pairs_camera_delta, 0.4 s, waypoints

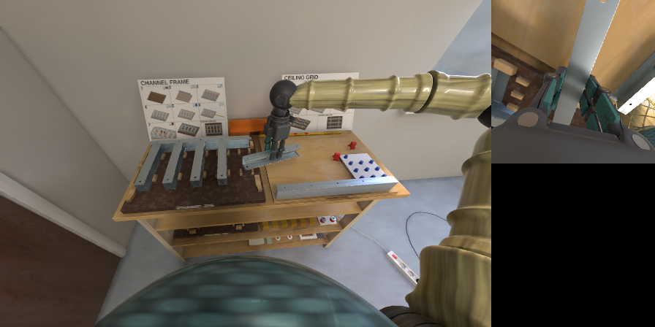R 113 -49 669, -2 70 72, 35 68 -65, 34. Base. Head 0 46. Camera 553, 0 -70 -72

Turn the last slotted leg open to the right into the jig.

position x=-44 y=+2 z=-8 rotation rx=+0.9 ry=-21.3 rz=-21.2 grip=-34 | base forward=+0 left=+0 turn_left=+0.0
